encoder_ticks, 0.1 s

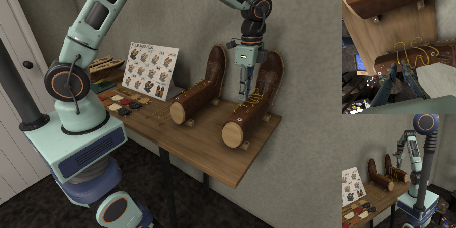R joints 29 37 -9 85 6 59 -129, 491 -320 191, 1 0 -100, 100 0 1, 16. Torso joints 437. Base. Camera -147 -558 534, 60 59 -54, 66 -75 -8
2372,2465,1944,3011,2120,2717,578,16,437,0,0,2048

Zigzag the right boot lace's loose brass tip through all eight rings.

2356,2459,1948,3044,2118,2692,595,16,437,0,0,2048
